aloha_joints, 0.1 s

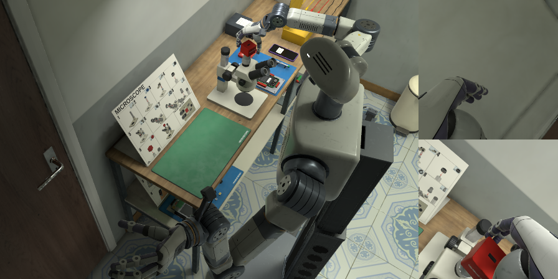R joints 101 118 -102 116 73 -55 18, 355 -578 1134, -1 -1 -100, 96 -28 -1, 77, tips 15 1 124, 24 93 125, 6 93 125, -10 40 66, -22 39 60. L joints 25 19 35 142 -14 -63 82, 415 523 1480, 95 27 17, 31 -88 -35, 96, tips 15 12 123, 21 -106 124, 4 -106 125, -13 -107 122, -28 -104 102. Torso joints 863. Base. Camera 187 784 2241, 14 -59 -79, -96 -27 4
[0.430, 0.336, 0.608, 2.477, -0.253, -1.096, 1.428, 1.00, 0.015, 0.012, 0.123, 0.021, -0.106, 0.124, 0.004, -0.106, 0.125, -0.013, -0.107, 0.122, -0.028, -0.104, 0.102, 1.756, 2.052, -1.781, 2.023, 1.276, -0.953, 0.319, 0.80, 0.015, 0.001, 0.124, 0.024, 0.093, 0.125, 0.006, 0.093, 0.125, -0.010, 0.040, 0.066, -0.022, 0.039, 0.060, 0.863, 0.000, 0.000, 0.000]

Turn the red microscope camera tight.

[0.430, 0.334, 0.606, 2.477, -0.256, -1.096, 1.428, 1.00, 0.015, 0.012, 0.123, 0.021, -0.106, 0.124, 0.004, -0.106, 0.125, -0.013, -0.107, 0.122, -0.028, -0.104, 0.102, 1.701, 2.022, -1.745, 1.874, 1.684, -0.911, -0.314, 0.80, 0.015, 0.001, 0.124, 0.024, 0.093, 0.125, 0.006, 0.093, 0.125, -0.010, 0.040, 0.065, -0.021, 0.039, 0.059, 0.863, 0.000, 0.000, 0.000]
